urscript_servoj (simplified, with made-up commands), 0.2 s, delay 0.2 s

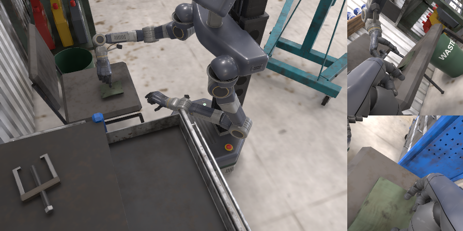R joints 58 59 -67 69 90 -90 -77, 497 -287 546, 0 1 -100, 13 99 1, 36, tips 15 12 124, 15 82 125, 7 44 74, -10 40 66, -21 39 60. L joints -26 -22 -22 105 0 -10 -23, 305 -112 478, 51 -36 -78, -37 73 -58, 50, tips 15 -2 125, 15 -91 126, 6 -43 74, -10 -41 66, -21 -39 60. Torso joints 240. Camera 544 932 1664, -21 -60 -77, -94 33 0
right: servoj([1.0042, 1.0349, -1.1678, 1.2122, 1.5694, -1.5694, -1.3478])
right: rq_move(160)
right: set_thumb([0.015, 0.012, 0.124])
right: set_index([0.015, 0.082, 0.125])
right: set_middle([0.007, 0.044, 0.074])
right: set_ring([-0.010, 0.040, 0.066])
right: set_little([-0.021, 0.039, 0.060])
left: servoj([-0.4592, -0.3925, -0.3846, 1.8334, 0.0084, -0.1800, -0.4100])
left: rq_move(121)
left: set_thumb([0.015, -0.002, 0.125])
left: set_index([0.015, -0.091, 0.126])
left: set_middle([0.006, -0.043, 0.074])
left: set_ring([-0.010, -0.041, 0.066])
left: set_little([-0.021, -0.039, 0.060])
set_torso([0.240])

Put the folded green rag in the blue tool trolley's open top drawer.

right: servoj([0.9499, 0.9750, -1.1985, 1.1870, 1.5338, -1.5356, -1.4120])
right: set_thumb([0.015, 0.011, 0.124])
right: set_ring([-0.010, 0.041, 0.066])
left: rq_move(122)
left: set_thumb([0.015, -0.003, 0.125])
left: set_little([-0.021, -0.039, 0.059])
